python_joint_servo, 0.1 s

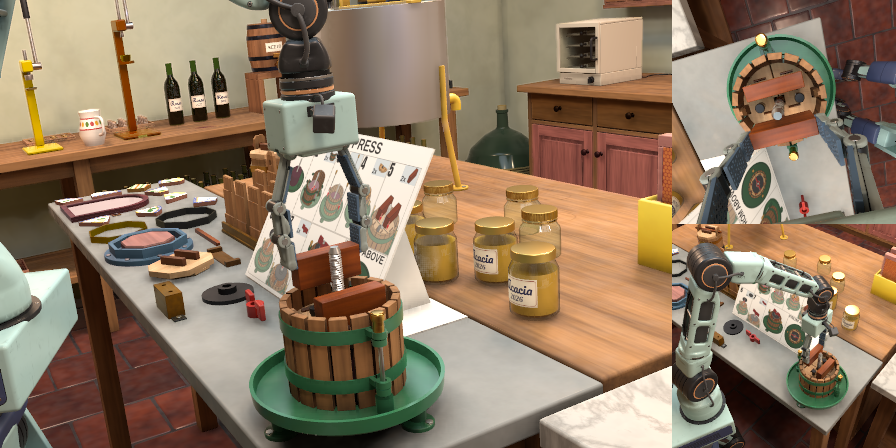R joints -18 14 -19 111 6 56 63, 456 11 212, 0 0 -100, -92 -40 0, 85. Torso joints 405. Base. Camera 426 -911 493, 5 96 -27, 99 -8 -9
arm.servo_j([-0.321, 0.247, -0.339, 1.937, 0.102, 0.971, 1.096])
arm.gripper.move(0.085)
torso.move(0.405)
base.move(0.000, 0.000, 0.000)

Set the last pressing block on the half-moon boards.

arm.servo_j([-0.319, 0.250, -0.336, 1.945, 0.103, 0.959, 1.087])
arm.gripper.move(0.076)
